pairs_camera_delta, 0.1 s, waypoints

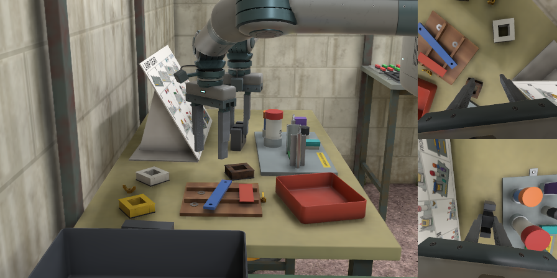R 87 -28 1476, 1 96 29, 97 6 -23, 30. L 5 27 1256, 1 96 29, -71 -20 68, 73. Base. Camera 454, 0 -96 -29

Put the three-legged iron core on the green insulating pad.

R: position x=+1 y=+0 z=+0 rotation rx=-0.1 ry=-0.8 rz=-0.4 grip=-9 | L: position x=-63 y=+3 z=-21 rotation rx=-0.1 ry=-36.3 rz=-11.0 | base forward=+0 left=+0 turn_left=+0.0
